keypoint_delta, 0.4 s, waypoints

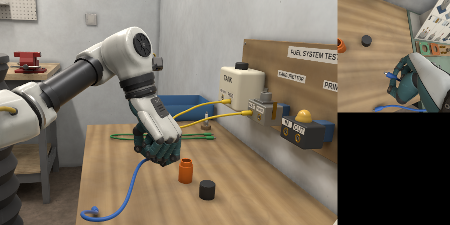R -27 252 571, -27 96 12, 87 29 -39, 1, tips 18 35 106, 19 57 107, 7 45 63, -10 43 56, -22 42 51. Base. Camera 368, 1 25 97, 100 -3 0

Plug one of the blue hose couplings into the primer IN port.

R589499476515488554500489548t503515493i503486491m500499501r500500500l500500500
